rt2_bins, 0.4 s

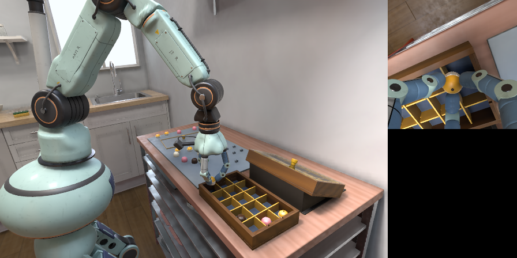R 323 -312 78, -1 1 -100, 83 56 0, 19, tips 0 -18 146, 16 9 146, -14 8 146. Base. Camera 28 -789 425, 44 84 -32, 87 -48 -8

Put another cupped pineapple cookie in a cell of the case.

0 129 52 128 129 127 149 248 128 128 128 128 128 128 128 128 128 128 128 128
